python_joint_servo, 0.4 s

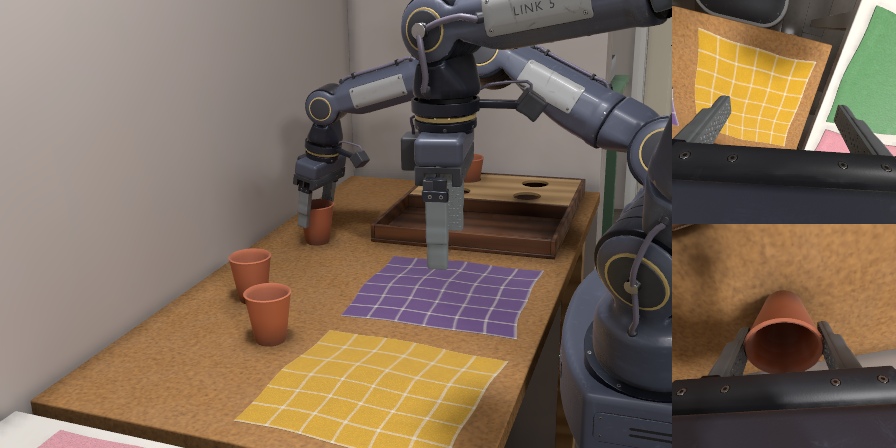R joints 11 62 6 43 -28 62 10, 697 -321 55, 19 -4 -98, 17 99 0, 68. L joints -23 -14 -13 120 -23 79 23, 280 255 246, 0 0 -100, -12 99 0, 110. Torso joints 481. Base. Camera 59 1080 550, 37 -87 -32, -93 -38 -5
right.servo_j([0.187, 1.079, 0.101, 0.759, -0.492, 1.088, 0.170])
right.gripper.move(0.068)
left.servo_j([-0.408, -0.244, -0.222, 2.091, -0.400, 1.375, 0.408])
left.gripper.move(0.110)
torso.move(0.481)
base.move(0.000, 0.000, 0.000)

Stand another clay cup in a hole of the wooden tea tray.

right.servo_j([0.225, 0.953, 0.136, 0.826, -0.512, 1.144, 0.197])
right.gripper.move(0.058)
left.servo_j([-0.409, -0.245, -0.221, 2.090, -0.400, 1.378, 0.409])
